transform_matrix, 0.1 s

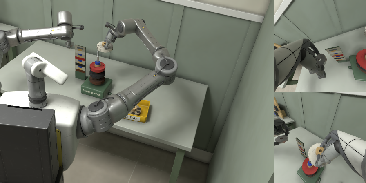R 705 -173 1055, -3 46 -89, 100 7 1, 16, tips 16 28 122, 18 72 123, 7 48 68, -11 47 60. L 704 28 1028, 0 0 -100, -98 -20 0, 26, tips 15 -20 122, 17 -77 124, 7 -49 68, -11 -47 60. Base. Camera -850 -347 1929, 80 -2 -60, 5 -99 10
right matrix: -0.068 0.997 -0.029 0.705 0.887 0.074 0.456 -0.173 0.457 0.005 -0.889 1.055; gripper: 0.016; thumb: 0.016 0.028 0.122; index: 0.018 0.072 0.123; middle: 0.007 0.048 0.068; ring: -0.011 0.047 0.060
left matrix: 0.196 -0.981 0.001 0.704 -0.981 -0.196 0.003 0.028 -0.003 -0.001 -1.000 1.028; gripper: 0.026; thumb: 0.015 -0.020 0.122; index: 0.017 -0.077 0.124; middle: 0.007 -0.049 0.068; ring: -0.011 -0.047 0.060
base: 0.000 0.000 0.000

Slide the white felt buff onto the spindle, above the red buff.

right matrix: -0.067 0.997 -0.031 0.688 0.886 0.074 0.459 -0.143 0.460 0.003 -0.888 1.050; gripper: 0.001; thumb: 0.017 0.041 0.118; index: 0.020 0.059 0.118; ring: -0.011 0.046 0.060
left matrix: 0.195 -0.981 0.001 0.703 -0.981 -0.195 0.003 0.028 -0.003 -0.002 -1.000 1.029; gripper: 0.012; thumb: 0.018 -0.031 0.120; index: 0.019 -0.066 0.120
